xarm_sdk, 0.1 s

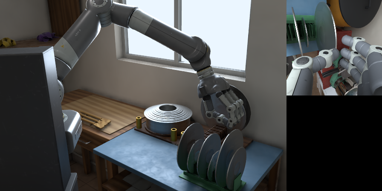R 82 -637 270, -32 -36 -88, -58 -65 48, 2, tips 0 -1 169, 30 24 178, 0 25 178, -30 25 178. Base. Camera -867 -350 721, 94 1 -34, -1 -100 -4
arm.set_servo_cartesian([82.2, -637.1, 270.0, 151.1, -0.2, -41.7])
arm.set_gripper_position(11)
arm.move_thumb(0.0, -0.8, 169.5)
arm.move_index(30.3, 24.4, 178.3)
arm.move_middle(0.0, 24.5, 177.6)
arm.move_ring(-30.3, 25.0, 178.0)
base.move(0.0, 0.0, 0.0)

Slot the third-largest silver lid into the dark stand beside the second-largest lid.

arm.set_servo_cartesian([82.3, -637.1, 270.0, 151.1, -0.1, -41.7])
arm.set_gripper_position(7)
arm.move_thumb(0.0, 3.3, 167.0)
arm.move_index(30.3, 26.4, 178.3)
arm.move_middle(0.0, 27.1, 178.1)
arm.move_ring(-30.3, 26.9, 178.1)
